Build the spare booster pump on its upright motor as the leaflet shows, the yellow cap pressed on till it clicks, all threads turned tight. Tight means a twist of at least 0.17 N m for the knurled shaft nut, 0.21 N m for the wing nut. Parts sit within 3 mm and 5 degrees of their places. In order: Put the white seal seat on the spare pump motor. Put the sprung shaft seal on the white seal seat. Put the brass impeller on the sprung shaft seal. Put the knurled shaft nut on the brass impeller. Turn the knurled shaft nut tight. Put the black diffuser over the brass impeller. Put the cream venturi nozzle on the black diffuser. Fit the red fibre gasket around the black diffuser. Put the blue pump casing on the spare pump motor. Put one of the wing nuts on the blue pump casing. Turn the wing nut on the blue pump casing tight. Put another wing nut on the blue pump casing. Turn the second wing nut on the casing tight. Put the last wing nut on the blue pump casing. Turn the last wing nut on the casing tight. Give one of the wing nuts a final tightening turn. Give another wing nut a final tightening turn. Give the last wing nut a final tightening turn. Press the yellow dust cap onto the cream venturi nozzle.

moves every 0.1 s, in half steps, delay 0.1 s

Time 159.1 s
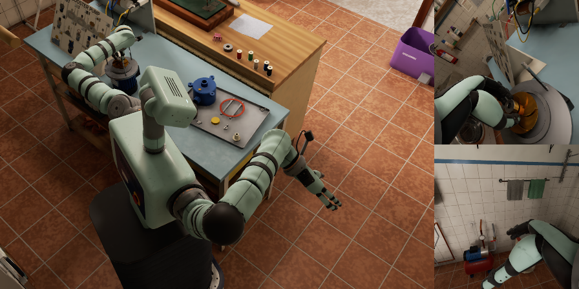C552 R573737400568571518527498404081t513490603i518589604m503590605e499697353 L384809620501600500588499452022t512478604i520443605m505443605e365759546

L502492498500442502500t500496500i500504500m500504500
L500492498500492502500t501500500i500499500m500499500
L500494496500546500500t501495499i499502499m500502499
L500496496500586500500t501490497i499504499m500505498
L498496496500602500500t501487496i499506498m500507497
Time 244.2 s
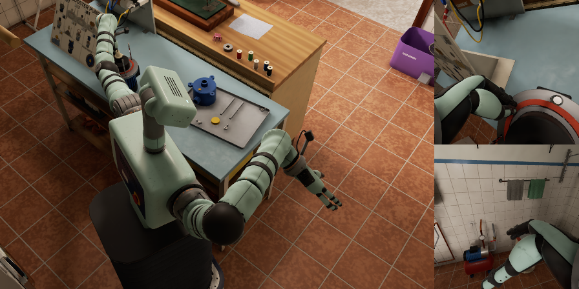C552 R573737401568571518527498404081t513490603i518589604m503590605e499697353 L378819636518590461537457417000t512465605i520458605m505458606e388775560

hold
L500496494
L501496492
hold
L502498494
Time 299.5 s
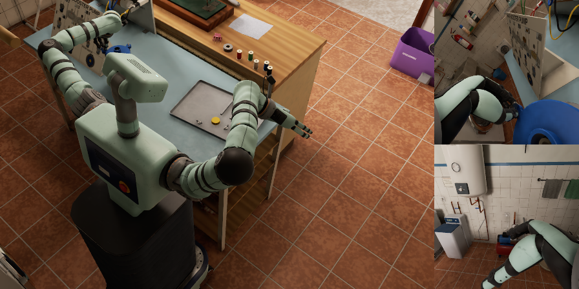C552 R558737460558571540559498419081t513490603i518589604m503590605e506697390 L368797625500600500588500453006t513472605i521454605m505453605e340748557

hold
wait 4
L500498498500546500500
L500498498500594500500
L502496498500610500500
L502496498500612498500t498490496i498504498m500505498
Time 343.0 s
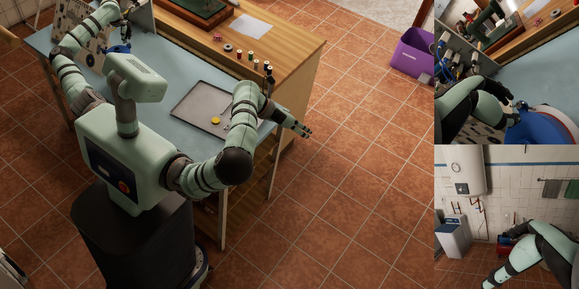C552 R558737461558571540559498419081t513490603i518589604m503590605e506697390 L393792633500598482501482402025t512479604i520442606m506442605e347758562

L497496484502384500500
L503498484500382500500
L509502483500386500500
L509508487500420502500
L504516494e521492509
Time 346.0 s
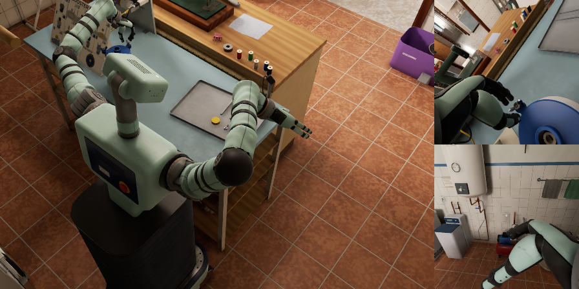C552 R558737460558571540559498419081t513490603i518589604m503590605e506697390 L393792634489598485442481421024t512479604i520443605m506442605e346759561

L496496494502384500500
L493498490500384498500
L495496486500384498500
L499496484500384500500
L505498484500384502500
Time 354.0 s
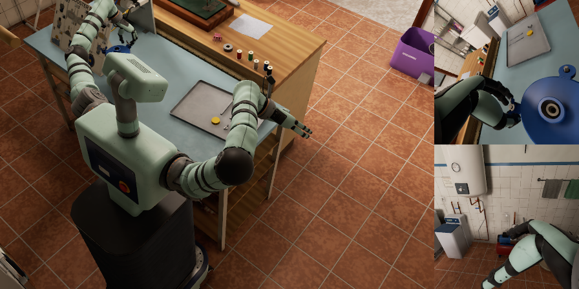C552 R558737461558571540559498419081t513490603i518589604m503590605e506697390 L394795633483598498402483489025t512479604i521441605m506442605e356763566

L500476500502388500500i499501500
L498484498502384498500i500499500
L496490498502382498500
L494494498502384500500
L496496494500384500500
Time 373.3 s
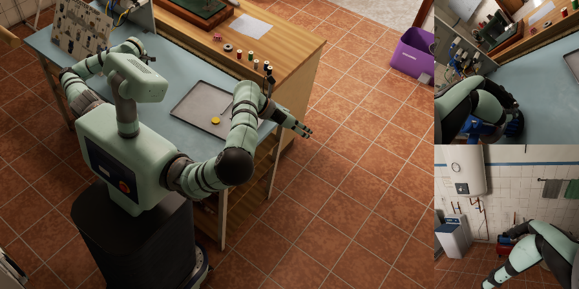C552 R558737461558571540559498419081t513490603i518589604m503590605e506697390 L414798596500600500507500400006t512473605i521455606m505453605e347781559

L449476521500464500500e476444500
L449476521500464502500e476446498
L449478521500462502500e474432496
L449480519500462500500e478428493
L449480519500464500500
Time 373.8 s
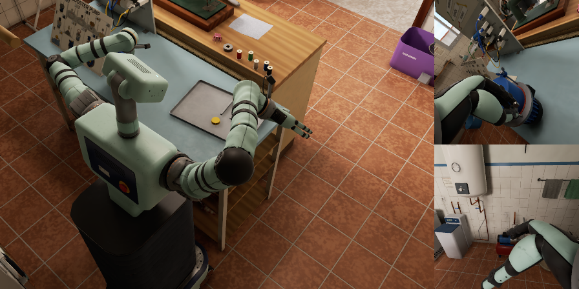C552 R558737461558571540559498419081t513490603i518589604m503590605e506697390 L400793602500600500541500409006t512473605i521455606m505453605e340763557

L451482519500466500500
L461496515500472502500
L475512510500482502500
L488510505502492500500
L496502498
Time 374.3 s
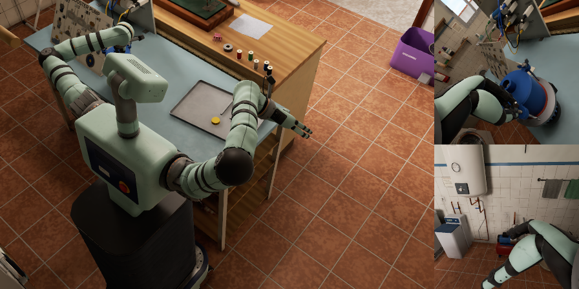C552 R558737461558571540559498419081t513490603i518589604m503590605e506697390 L391793606500600500560500420006t512473605i521455606m505453605e338757556

hold
hold
hold
L500498498
hold
L502498498
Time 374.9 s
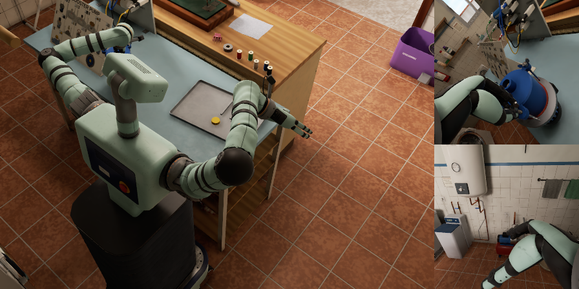C552 R558737461558571540559498419081t513490603i518589604m503590605e506697390 L391793606500600500560500420006t512473605i521455606m505453605e338757556

L502500498
L500502498
L500502498
L500502498
L500502498
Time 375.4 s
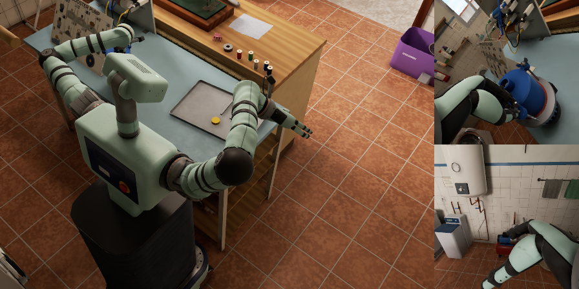C552 R558737461558571540559498419081t513490603i518589604m503590605e506697390 L391795606500600500560500420006t512473605i521455606m505453605e338758556

L500502498
L500504496
L500508496t502490497
L500498498t502489497i498506498m500504498
Lt502490497
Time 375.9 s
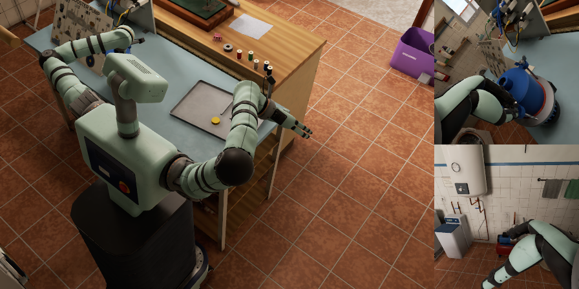C552 R558737461558571540559498419081t513490603i518589604m503590605e506697390 L392796606500600500560500420006t513472605i520455606m505453605e338759556

hold
Lm500503499
hold
hold
L500494498t502491497i499505498
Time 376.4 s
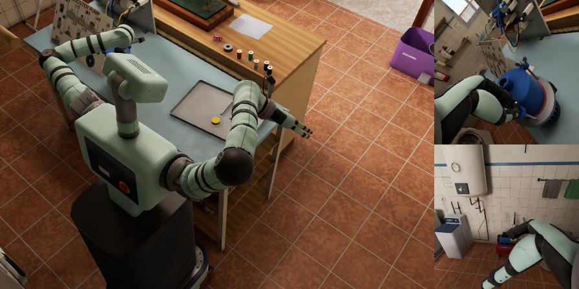C552 R558737460558571540559498419081t513490603i518589604m503590605e506697390 L392795606500600500560500420006t513472605i520454606m506453605e338759556

L500490498
L500486498
hold
hold
hold
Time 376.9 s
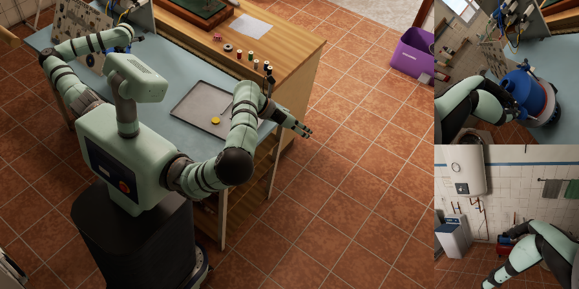C552 R558737461558571540559498419081t513490603i518589604m503590605e506697390 L392794606500600500560500420006t513472604i521454606m506453606e338758556

hold
hold
L500496496
hold
L500496496
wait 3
L500500496
hold
L500502498
L500502498
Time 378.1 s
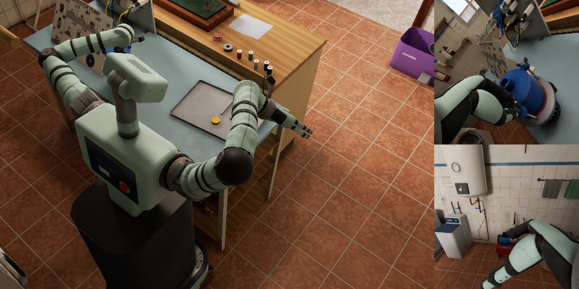C552 R558737461558571540559498419081t513490603i518589604m503590605e506697390 L392794606500600500560500420006t513472604i521454606m506453606e338758556

L500502498
L500502498
L500502498t500492498
L500504498t501491497i498506498
L500502498t501492498
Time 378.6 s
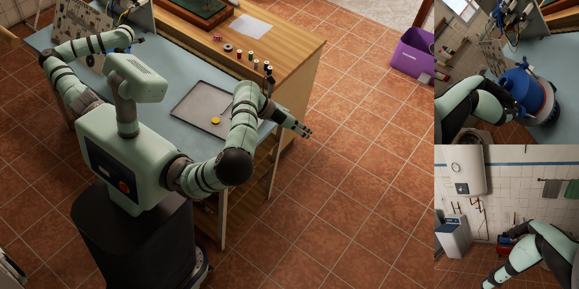C552 R558737460558571540559498419081t513490603i518589604m503590605e506697390 L392796606500600500560500420006t512472604i521454606m506453606e338759556

L500502496
L500502496i499505498
L500502498
Lt502490497m499504498
L500496498t502489497i498506498m499505498
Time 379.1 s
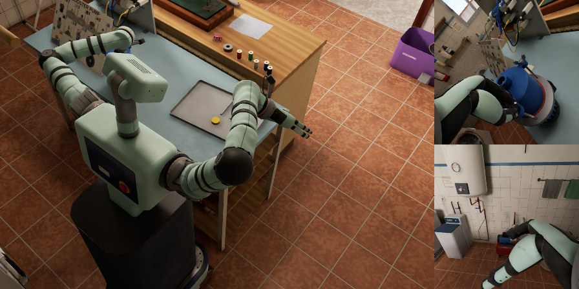C552 R558737460558571540559498419081t513490603i518589604m503590605e506697390 L392797606500600500560500420006t512472604i520454606m506453605e338759556

Lt502488497
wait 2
Lm500505497
hold
Lt502491497m500504498
L502498496498532500500t502492497i499505498
L506500496498580500500e464568464
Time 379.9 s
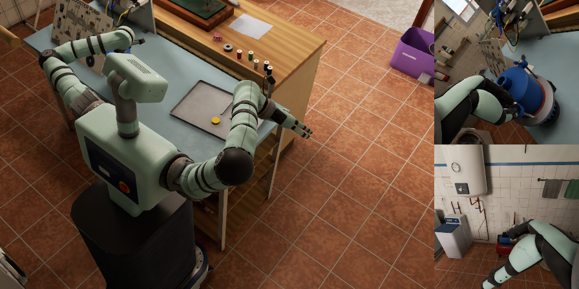C552 R558737461558571540559498419081t513490603i518589604m503590605e506697390 L392797606500600500557500418006t512472605i520454606m505453605e336760554

L504498496500606498500t501491497i499506498
L500496496502610498500i499506498m500506497
L502498498502610500500t500490497m500508497e499608460
L502498498502610500500i498507498m500507497
L502496496502610500500i498506498e520548493
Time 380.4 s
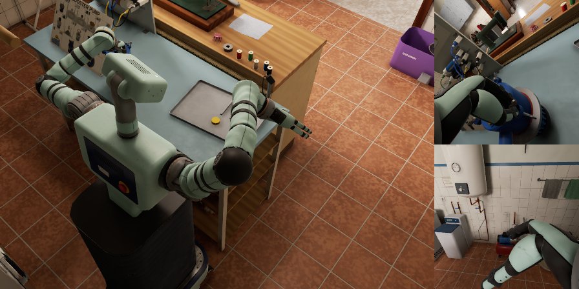C552 R558737461558571540559498419081t513490603i518589604m503590605e506697390 L392797606500600499462499408005t514472604i520455606m505453605e332788543

L502498496502612500500
L500498496500612500500t499489497i499505498e528500526
L500496496500610500500t499490497m500505498
L500496496502576500500t499496499i500502499m500502499
L500496498502530500500t500500499i499500500m500499500
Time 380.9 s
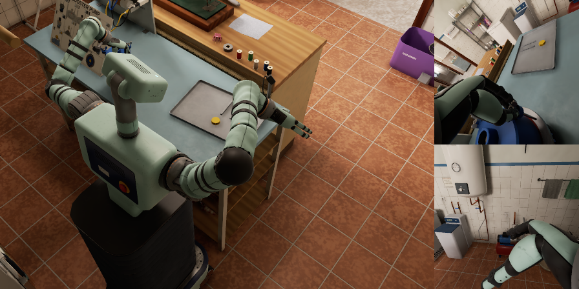C552 R558737461558571540559498419081t513490603i518589604m503590605e506697390 L392797605500600500401500485006t514473605i520455606m506453605e338787549

Lt500501500i499499500
Lt500501500i500498500m500498500
Lt500502500i500498500m500498500
Lt500503500i500496500m500496500
Lt499508500i500487500m500491500
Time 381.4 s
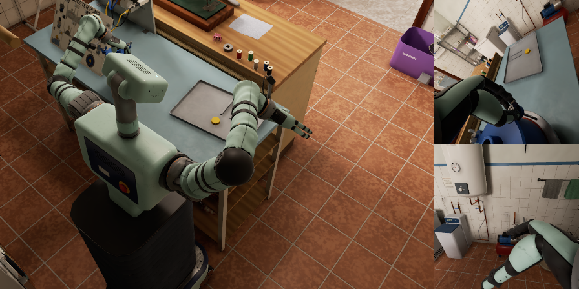C552 R558737461558571540559498419081t513490603i518589604m503590605e506697390 L392797605500600500400500491011t514475605i520453606m506451605e339787550

L500496496t499506500i500489500
Lt499503500
Lt499499500i500498500
hold
hold
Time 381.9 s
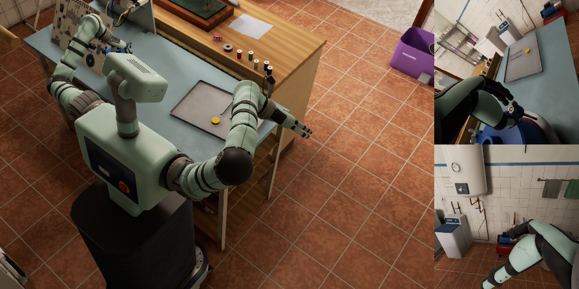C552 R558737461558571540559498419081t513490603i518589604m503590605e506697390 L392797605500600500400500491026t513480605i520442606m506442605e338787550

L500486498499500514500
L498474498498500532500
L496472500496470528500e493448514
L496478500497428512500e479474491
L496484500500408502500e471482480
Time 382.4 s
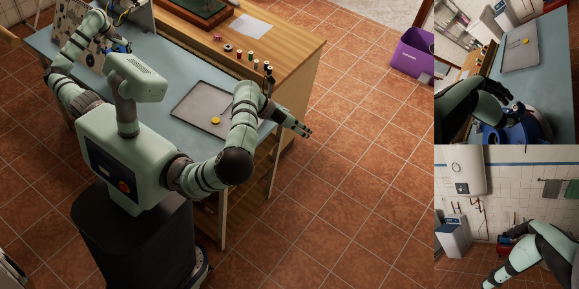C552 R558737461558571540559498419081t513490603i518589604m503590605e506697390 L391793606483598494408482466025t513480605i520442606m506442605e336777552

L494486500502404500500e471476480
L494490498500402500500e473462484
L494494498500402500500e477450487
L494496496502402500500
L494496492502402500500
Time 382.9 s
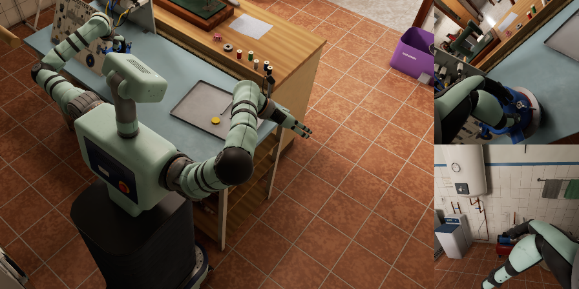C552 R558737461558571540559498419081t513490603i518589604m503590605e506696391 L390791606494598483473482405025t513480605i520442606m506442605e329764547

L495496486500402498500e506402502
L499496484500404498500e522390505
L499498486500412500500e531422514
L497498488502420500500e528488524
L501500488502428500500
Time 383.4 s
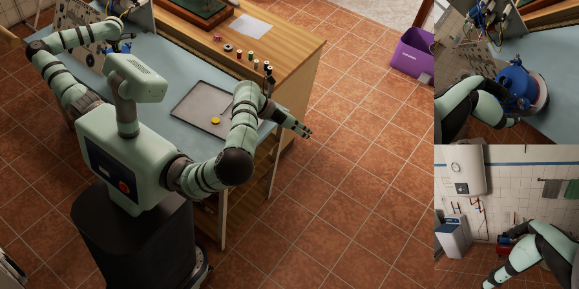C552 R558737460558571540559498419081t513490603i518589604m503590605e506697390 L389791603510598486555483419025t513480605i520442606m506442605e334744550

L501512492500456500500
L500518496500488500500
L498512502500530500500
L496502506498566500500e474480472
L499498508500584500500e470482466
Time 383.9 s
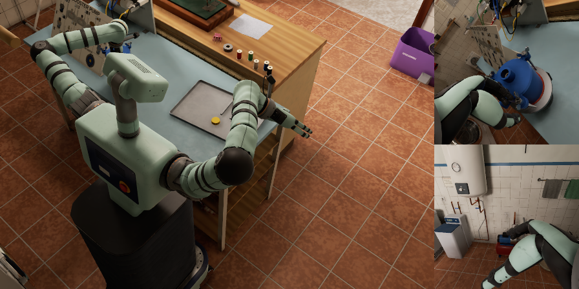C552 R558737461558571540559498419081t513490603i518589604m503590605e506697390 L389795603509598484551482416025t513480605i520442606m506442605e334745550

L503496510500594498500e466540476
L505496510500598498500
L504496508502602498500
L508496507502610500500i501501499
L510496501500614500500e512578507
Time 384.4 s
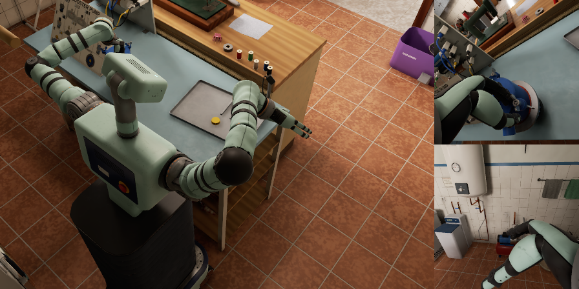C552 R558737461558571540559498419081t513490603i518589604m503590605e506697390 L389795606493598484460482410025t513480605i519443605m506442605e328764546

L512496495500616500500e523562515
L509496491502616500500e529538522
L505496490500616500500e536524528
L499496490500616500500i501500500e540508534
L497496492500608500500e538492534
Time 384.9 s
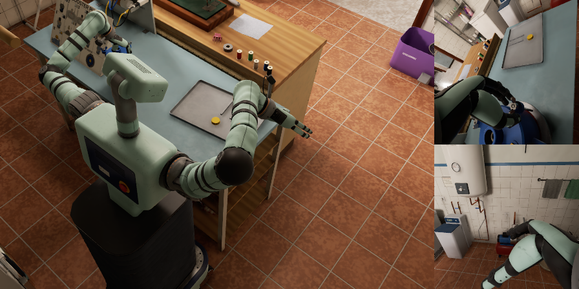C552 R558737461558571540559498419081t513490603i518589604m503590605e506697390 L391795606483598499402483496025t513480605i520442605m506442605e336774553

L498488496500534500500e513488513
L500478498500442500500e479490485
L500476498500394502500e462486470
L498482500500384500500i499500500e462478470
L496490502502384500500e464464472
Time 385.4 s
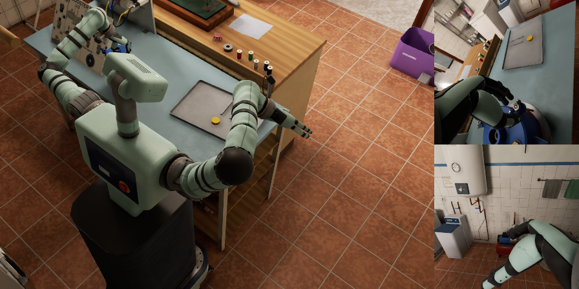C552 R558737460558571540559498419081t513490603i518589604m503590605e506697390 L391791606484598491413482455025t513480605i521442605m506442605e332770550

L494496502502384500500e470452476
L494496498502384500500
L494494492500384500500e496414492
L493496488500384500500
L495496484502384500500
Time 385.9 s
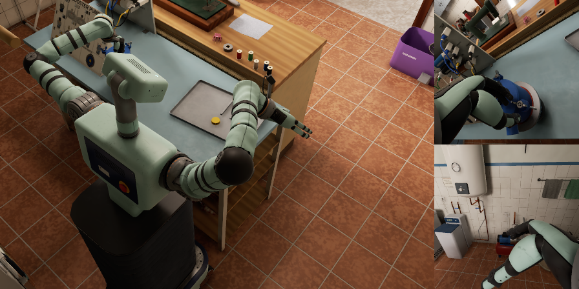C552 R558737461558571540559498419081t513490603i518589604m503590605e506697390 L389791605500598482503482402025t513480605i520442605m506442605e329748546

L499496482502384500500
L501502482502386500500
L503508488502424500500
L504512494
L496510504500536498500e462538504
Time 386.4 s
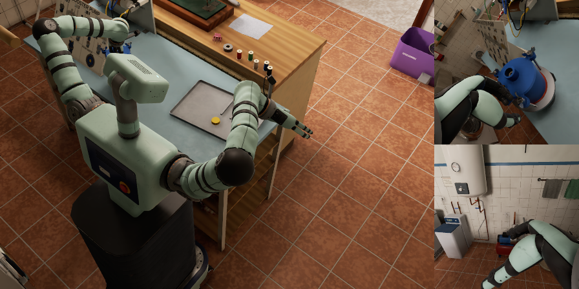C552 R559737460558571540559498419081t513490603i518589604m503590605e506697390 L390794602512599488572483432025t513480605i520442605m506442605e349717546

L493502512500588498500e402604500
L493498514500610498500e392652497
L501500512500616500500e422662497
L507498510502618500500e458632495
L512498507502618500500e482602497
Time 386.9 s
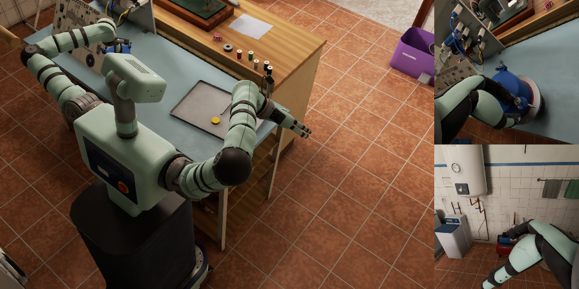C552 R557737461558571541559498419081t513490603i518589604m503590605e506697390 L389795605497598482482482403024t513480605i519443605m506442605e328752545

L514498503502618500500i501498501e503584508
L512498497500618500500e515566515
L508496494500616500500e525548522
L503496492500616498500e534530530
L501496490500616498500i501500500e540518536
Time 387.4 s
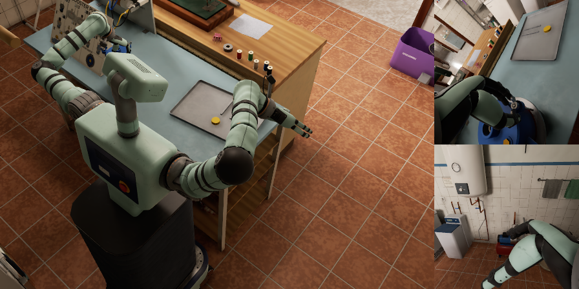C552 R558737461558571540559498419081t513490603i518589604m503590605e506697390 L391795606483598495405482474026t513480605i520441606m506442605e332768550

L497496492500612500500e544508537
L498496494500576500500
L500494496500530500500i501501500
Li500502500
hold
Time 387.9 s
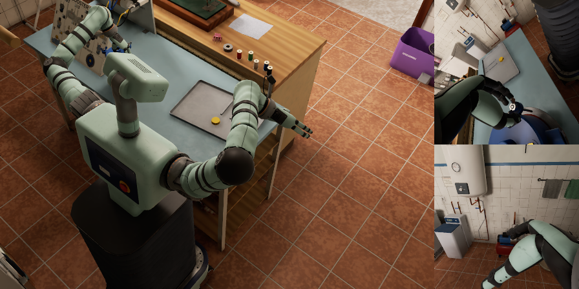C552 R558737461558571540559498419081t513490603i518589604m503590605e506697390 L391795606484599505406483530026t513480605i521440606m506442605e338769556

L498496496502494500500i500503499
L500488498500458502500i500503499
L502480500500412502500i500503499
L502478500500390500500i499503499e458478465
L500482500502384498500i499500500e464474468
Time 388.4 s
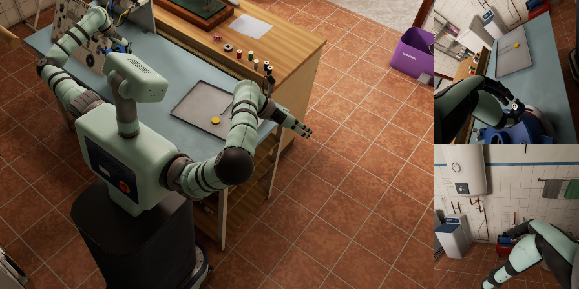C552 R558737461558571540559498419081t513490603i518589604m503590605e506697390 L391792606482598495405482475024t513480605i520443605m506442605e332765550

L496490502502384500500e468462470
L494494500502386500500e479450477
L494496496502384498500i500499500
L494496492500384498500
L493496488500384500500
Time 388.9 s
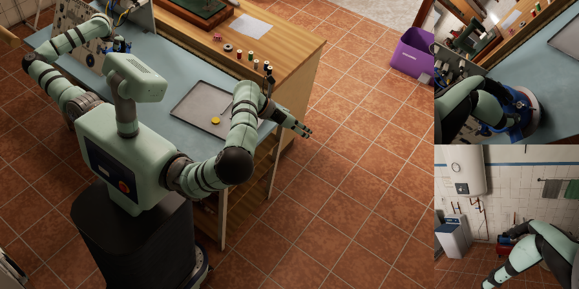C552 R558737461558571540559498419081t513490603i518589604m503590605e506696391 L389791605496598482481482404025t513480605i520442605m506442605e328749545

L495496486500384500500
L499498484502384500500e569386510
L503502482502386500500e593384508
L503508486500424500500e575424507
L502512494500474500500e532476506
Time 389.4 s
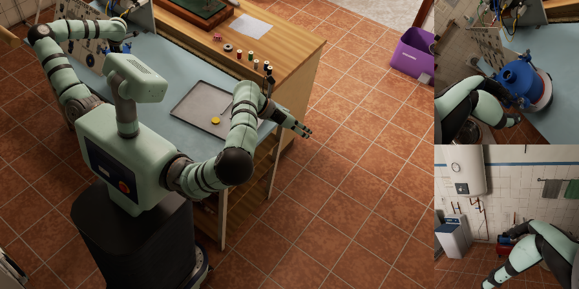C552 R558737461558571540559498419081t513490603i518589604m503590605e506697391 L390793602512598488570483431025t513480605i520442605m506442605e345721547

L496512502500536500500e470532500
L493504510500588500500
L495498514500610498500
L499498512500616498500e431612486
L507498510502618500500e455596489
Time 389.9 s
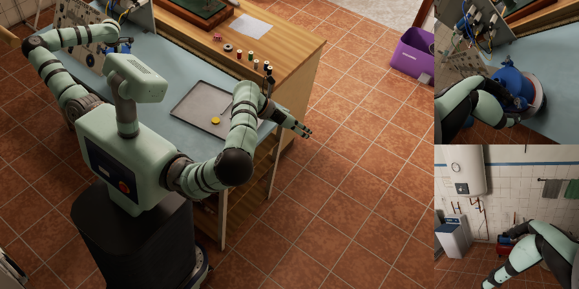C552 R557737460558571541559498419081t513490603i518589604m503590605e506697390 L389795604501598482504482402025t513480605i519443605m506442605e330742545

L512496507502616500500e476580496
L514496503500616500500i501499501e492568504
L512498497500616500500i501498501e507560516
L508498494500616500500e517552521
L503496492500616500500i501499500e528540528
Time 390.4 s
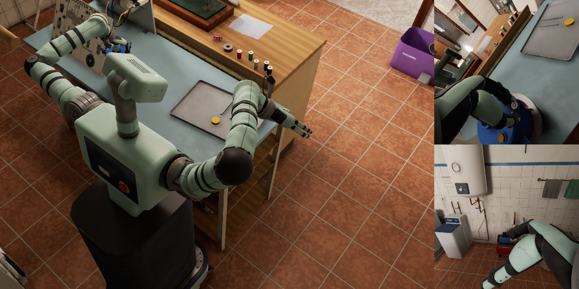C552 R558737461558571540559498419081t513490603i518589604m503590605e506697390 L391795606484598492414482453025t513480605i520442606m506442605e329760547

L499496490500618498500e538530536
L497496492500610500500i501500500e545520539
L500488494500536500500i501501500
L502478498500442500500
L498476498500394502500e462460466
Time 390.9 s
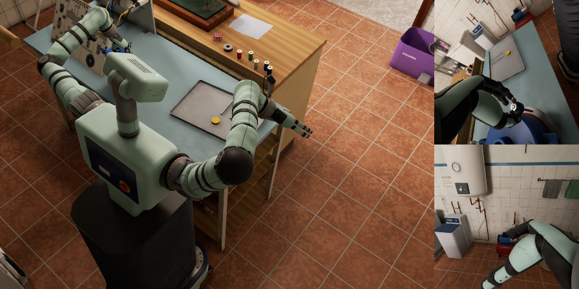C552 R558737461558571540559498419081t513490603i518589604m503590605e506697390 L391793606483598499402483497026t513480605i521441606m506442605e333762551

L496482500502384502500i499501500e464458462
L496490502502382500500e474454470
L496494502502384498500e485452477
L494496498502384500500
L494496492500384500500
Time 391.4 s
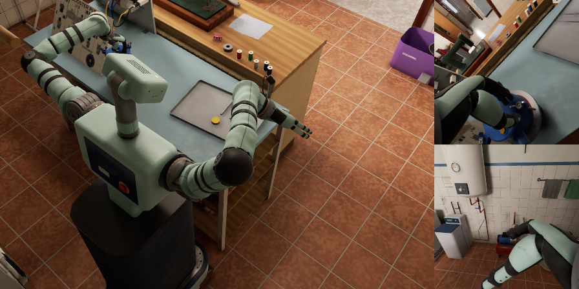C552 R558737461558571540559498419081t513490603i518589604m503590605e506697390 L390792606492598484460482410025t513480605i520442606m506442605e327748544

L493496488500384500500
L495496486502384500500
L499498482502384500500
L503502482500388500500
L503508488500424500500
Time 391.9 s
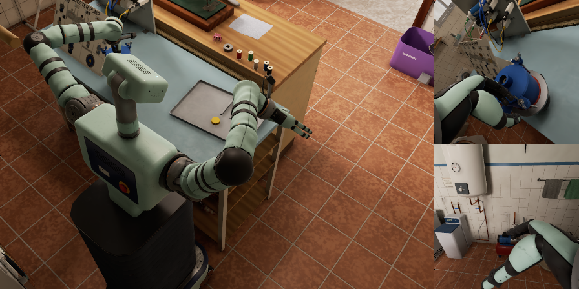C552 R558737461558571540559498419081t513490603i518589604m503590605e506697390 L390793602511598486562482424025t513480605i520442606m506442605e341727547

L502514494
L496512502500534500500
L493504510500588500500
L495498512500612498500
L501498512500616498500
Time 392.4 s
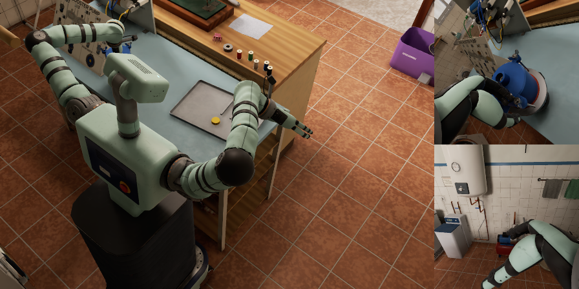C552 R558737460558571541559498419081t513490603i518589604m503590605e506697390 L389795604504598482525482405025t513480605i519443606m506442605e333736546

L507498510502616500500e461566486
L512496507502616500500i501499500e475552492
L512496501500616500500i501498500
L512496497500616500500
L508496494500616500500e511536519
